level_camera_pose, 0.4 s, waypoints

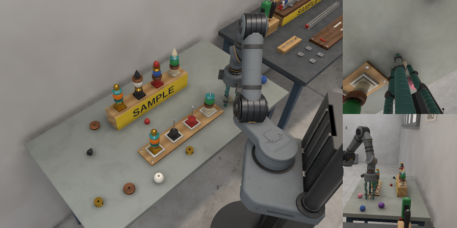R 283 1162 1077, 0 100 0, 67 0 74, 46. Base. Camera 2027, 0 76 65, 100 0 0
R571791519500600500567500574046 B500500500

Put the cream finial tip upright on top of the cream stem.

R573790521500600500567500574046
